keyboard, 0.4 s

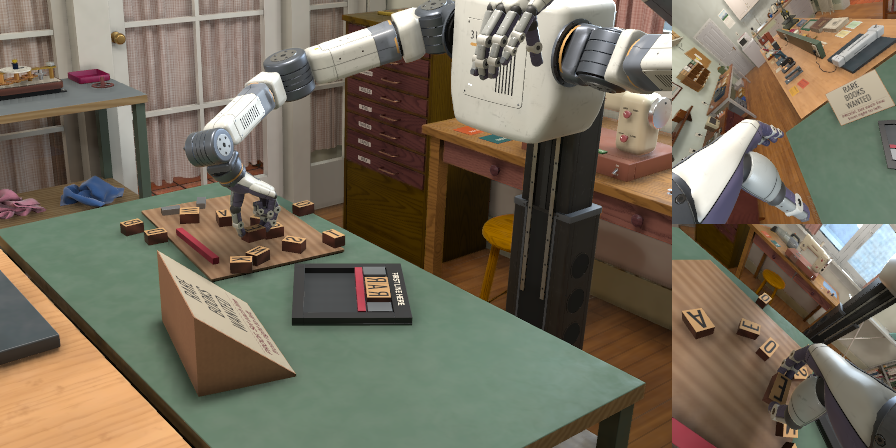R -166 682 1677, 0 100 0, 78 0 63, 40, tips 15 19 124, 24 75 126, 7 74 125, -10 41 60, -21 40 54. L 245 244 1220, 0 100 0, 80 0 60, 96, tips 15 12 123, 21 -106 124, 4 -106 125, -13 -107 122, -28 -104 102. Base. Camera 744, 0 37 93, 100 -1 0

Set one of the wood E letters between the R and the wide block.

R> d38 r8 s22 e6 x15
